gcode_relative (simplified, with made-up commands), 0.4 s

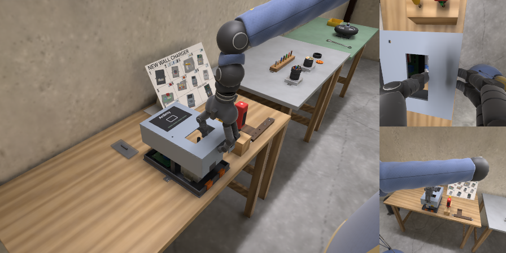R 587 -409 192, 13 -2 -99, -99 1 -13, 56, tips 0 -40 176, 15 39 177, -15 39 178. Base. Camera 202 212 790, 50 -63 -60, -77 -63 2

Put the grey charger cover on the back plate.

G91 G1 X0.5 Y-1.1 Z-43.2 A0.2 B0.0 C0.5 S41.5
